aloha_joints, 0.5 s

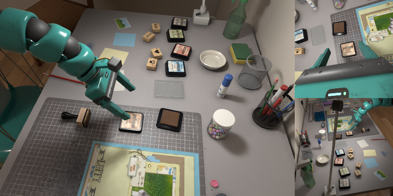R joints -16 7 26 18 48 -20 3, 750 -302 101, 63 1 -78, 0 -100 -1, 90. Torso joints 769. Camera 824 -675 592, -3 62 -78, 99 10 4
[-0.278, 0.114, 0.461, 0.321, 0.838, -0.350, 0.053, 0.82, 0.769]

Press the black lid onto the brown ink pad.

[-0.284, 0.116, 0.455, 0.307, 0.835, -0.323, 0.011, 0.82, 0.769]
